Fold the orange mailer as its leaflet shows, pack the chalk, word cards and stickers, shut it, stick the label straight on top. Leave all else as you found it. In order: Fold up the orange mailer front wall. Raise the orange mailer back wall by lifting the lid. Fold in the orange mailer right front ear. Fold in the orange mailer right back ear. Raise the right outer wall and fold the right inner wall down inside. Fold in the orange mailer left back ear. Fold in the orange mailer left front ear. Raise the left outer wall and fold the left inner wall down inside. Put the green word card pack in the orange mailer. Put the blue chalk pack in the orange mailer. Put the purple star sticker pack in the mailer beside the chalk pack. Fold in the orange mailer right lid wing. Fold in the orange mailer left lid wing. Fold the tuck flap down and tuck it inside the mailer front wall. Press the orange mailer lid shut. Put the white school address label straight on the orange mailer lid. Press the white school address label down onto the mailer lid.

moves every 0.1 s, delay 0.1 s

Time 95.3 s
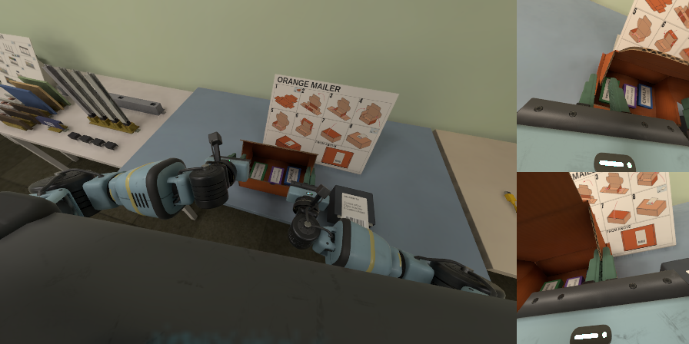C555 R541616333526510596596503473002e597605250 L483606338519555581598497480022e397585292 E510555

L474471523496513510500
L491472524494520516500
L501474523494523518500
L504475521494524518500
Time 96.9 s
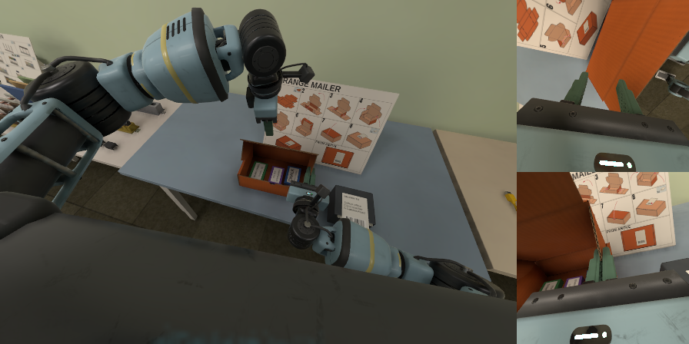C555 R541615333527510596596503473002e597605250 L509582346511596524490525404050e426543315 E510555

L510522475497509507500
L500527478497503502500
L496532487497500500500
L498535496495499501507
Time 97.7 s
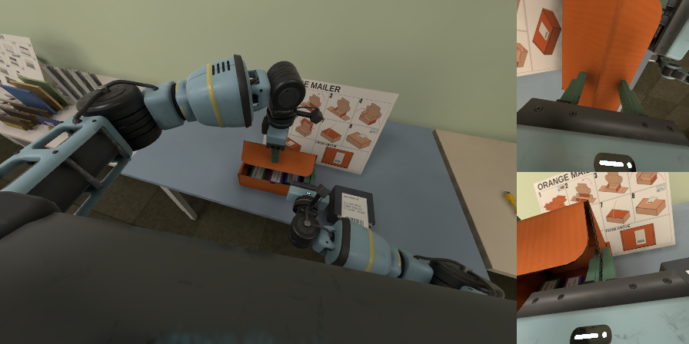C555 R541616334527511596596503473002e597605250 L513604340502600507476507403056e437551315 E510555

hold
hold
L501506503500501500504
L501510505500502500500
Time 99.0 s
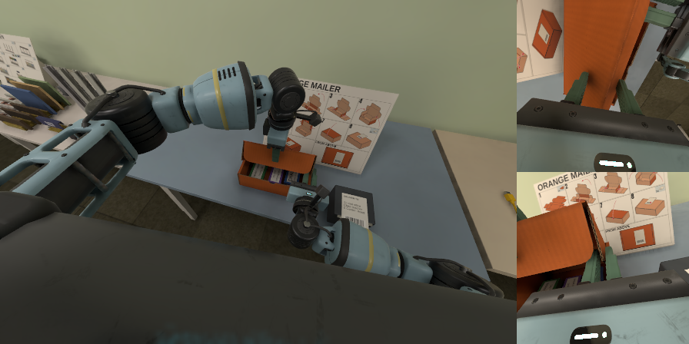C555 R541616334527510596596503472014e597605250 L514607342501600508474508404050e439553315 E510555

R498499498
R493497480
R489496460499499498512e502507486 L500506501499500499497
R496496452498497488500e511503484
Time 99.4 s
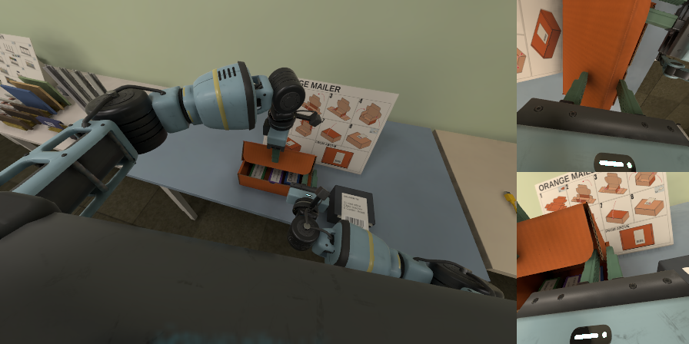C555 R540616330527510596596503472014e597606248 L514607342501600507474507404050e439553314 E510555

R505497453498496478500e518498484 L500507502502499499500
R513500457497496472500e522494484 L499514499510498497500
R514501460496496471500e523491484 L497519495519498495500
R514502460496495470500e523490483 L496524492523498493500
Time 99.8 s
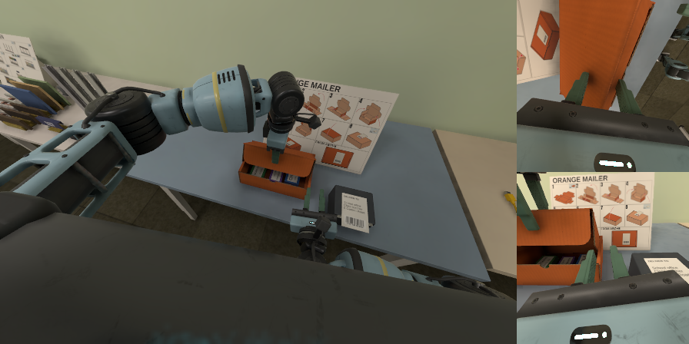C555 R541614311525506597594476477026e603605242 L513609341503599512473512404048e437554314 E510555

R514501461496495470500e522490483 L497525492523499493500
R515503462496496470500e522489482 L497524493518499494503
R516503465497496470500e520488482 L498519494511499496510
R516505469497496471500e520486482 L498511495497499500500
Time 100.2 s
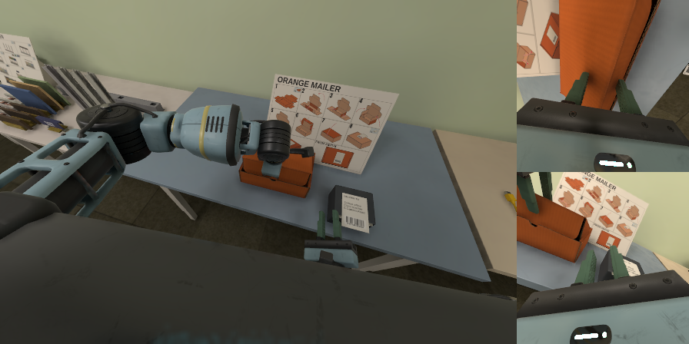C555 R548615294519502598576436486026e614601235 L512619337511590542476543413051e430560313 E510555

R517507471496496471500e520485482 L498504493484500504506
R518508476497495471500e520483484 L498498494477500506500
R519511479497495471500e519482485 L498499493476500506505
R521513484497496471500e518481486 L498503493479500505500
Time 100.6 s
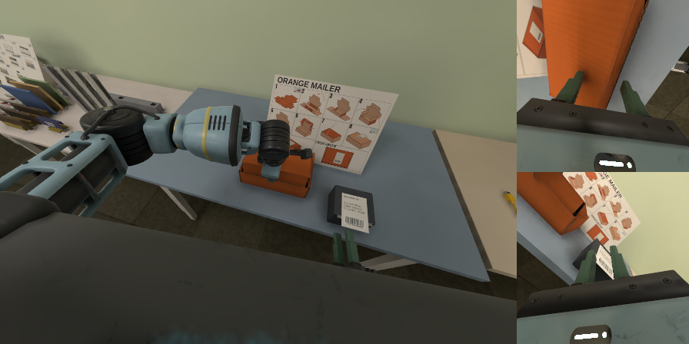C555 R555617281512499599542409494026e622594227 L512621335507596527475528407065e431560313 E510555

R522514492496496472500e516481489 L499508494482501504500
R521517511497497479500e512484499 L499519495488501503500
R519517526498498488500 L499526496494500502500
R512510522500499495500 L500520498
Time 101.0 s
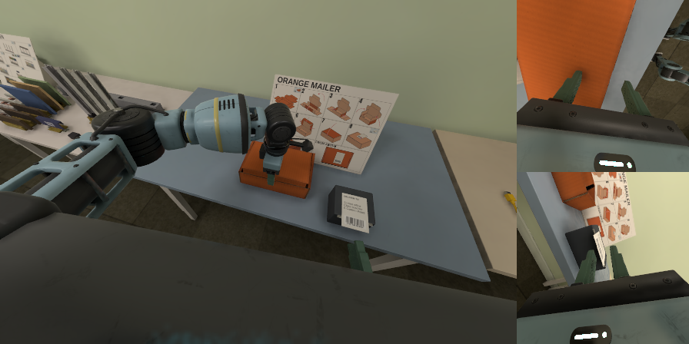C555 R564624279506500600504400500026e629586223 L511624333501600502474502404070e436562313 E510555

R504504508500500499500
hold
hold
R502499508 L499493499
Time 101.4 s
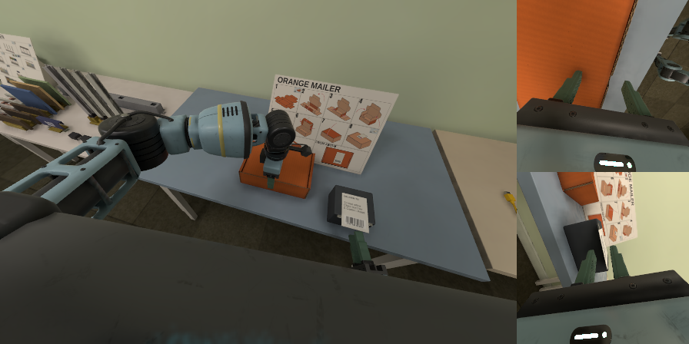C555 R567626285505499600500400500026e630585225 L511628333500600502474502403070e437564313 E510555

R504499514 L499481499
R505498517 L500469501
R505498515499500500500 L500468500499500500500
R503499509 L499479500
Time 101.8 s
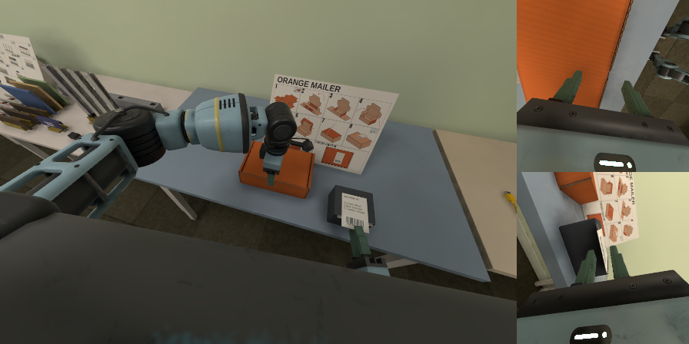C555 R568626289505500600500400500026e630584226 L511621332500600501474501403070e436560313 E510555

R501500503
L500500500
R500499500500500500474
hold
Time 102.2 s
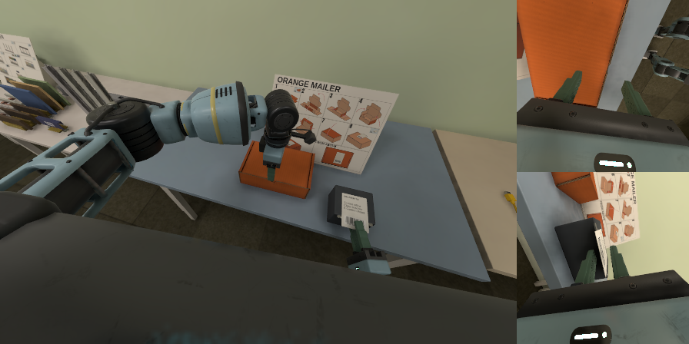C555 R569626292505501600500400501026e630583226 L511615332500600500474500403070e436558314 E510555

R500500500
hold
hold
hold
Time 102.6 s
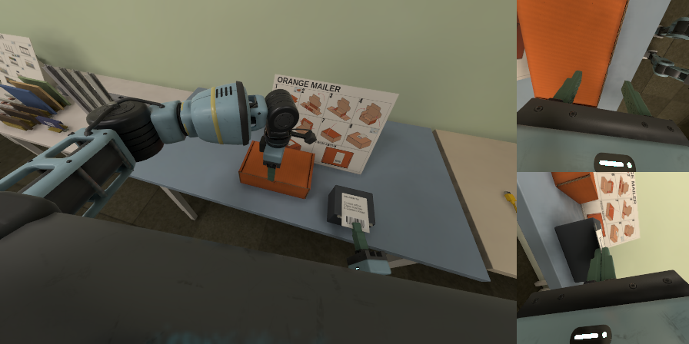C555 R569626292505501600500400501000e630583226 L511615332500600500474500403070e436558314 E510555

R495480504e503494504 L506499511500500500460
R487464510e503492508 L512498522500500500460
R473472524500500500500e491505522 L514498527500500500466
R461488537e476520537 L513498527
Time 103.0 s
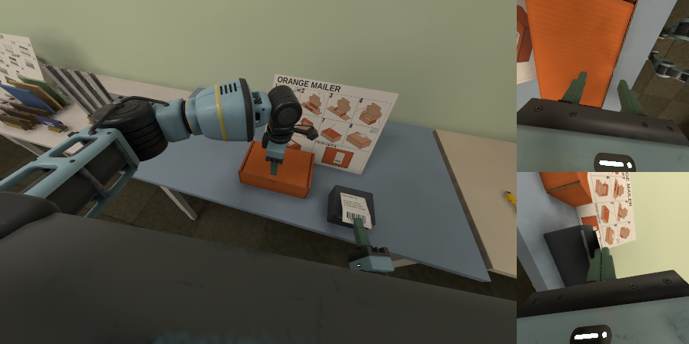C555 R566618293505501600500400501000e631581228 L513615337500600500474500403047e439557314 E510555

R455497544e466525544 L513498527500501500500
R454500545e462523543 L514497527
R454500545e460519541 L514497526
R456500543e459515538 L514499525500500500500
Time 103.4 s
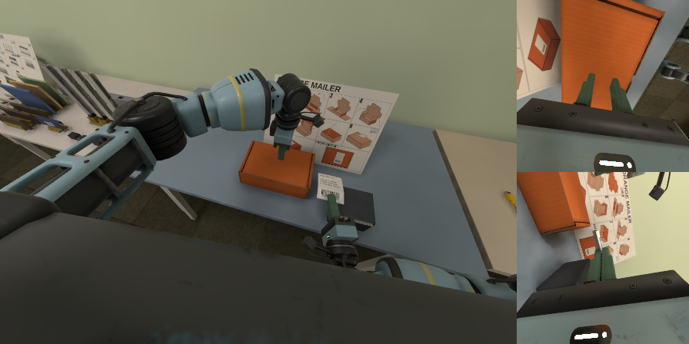C555 R548615311505500600500400500000e618590245 L519614349500600500473500404028e451555313 E510555

R459499540e462510532 L513499524
R464500536e465507527 L511498521
R466502534e465506524 L509499516
R466508533e463506521 L505500508500500500500
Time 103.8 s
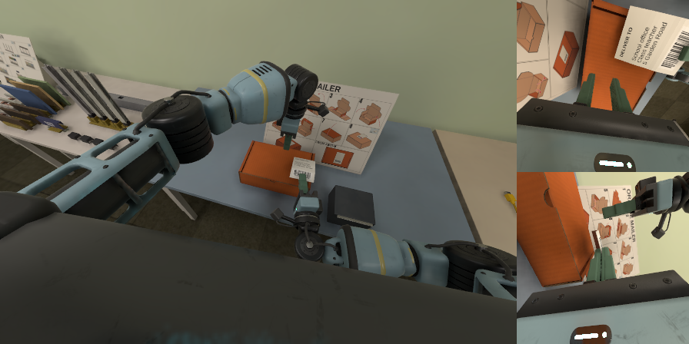C555 R530614328505500600500400500000e601595259 L524612359500600500473500404028e466552308 E510555

R470510529e466505516 L501499503
R483507516e481503508 L499500501
Re495501502
R501501499
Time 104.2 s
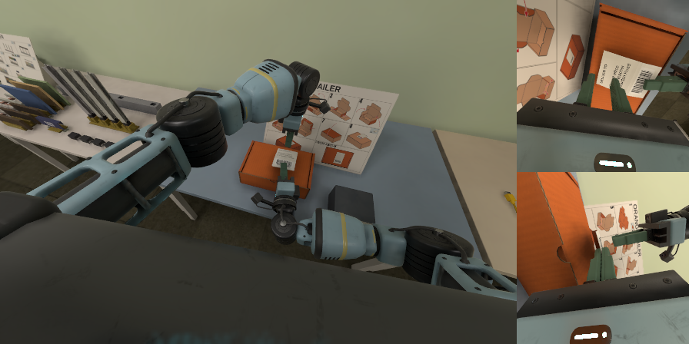C555 R519617339505500600500400500000e588597265 L525612361500600500473500404028e472552306 E510555

hold
hold
hold
hold
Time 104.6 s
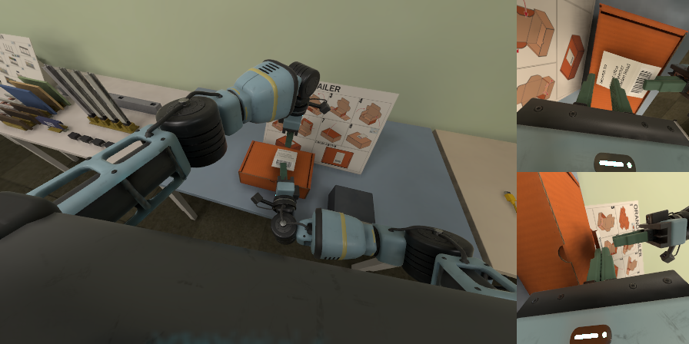C555 R519617339505501600500400501000e588597266 L525612361500600500473500404028e471552306 E510555

hold
R498502497497500501500 L498507493
R496505495494500502500 L495514486
R496512495488500504500 L493518483
